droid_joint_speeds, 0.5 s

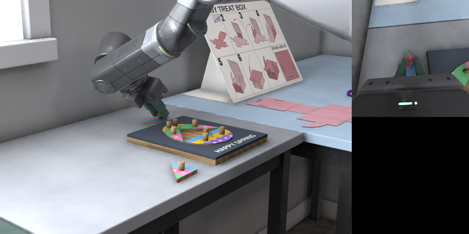R joints 6 87 31 -46 68 -71, 783 -274 806, -6 -67 -74, -100 9 -1, 22. Torso joints 492. Camera 24 795 1158, 53 -80 -27, -83 -55 0

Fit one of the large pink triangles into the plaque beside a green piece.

[0.00, 0.00, -0.01, 0.00, 0.00, -0.01, 1.00, 0.000]
